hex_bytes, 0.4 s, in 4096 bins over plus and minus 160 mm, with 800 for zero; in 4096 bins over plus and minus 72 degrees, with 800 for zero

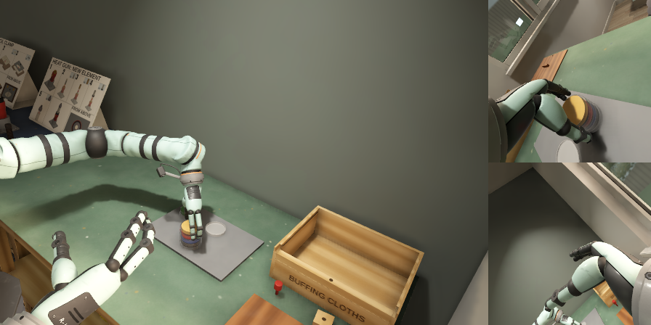R -141 286 342, -18 -15 97, 96 -25 14, 81, tips 13 -10 103, 18 89 104, 3 90 105. L -82 625 796, 0 100 2, -37 -2 93, 76, tips 12 4 104, 18 -85 106, 4 -83 105. Base. Camera 693, 5 46 89, 99 -10 0

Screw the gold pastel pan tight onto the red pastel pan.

8017FE8048008008000008008008008008008008008008008078077F57F680B31C1A48007F18028008167FE800800800800800800
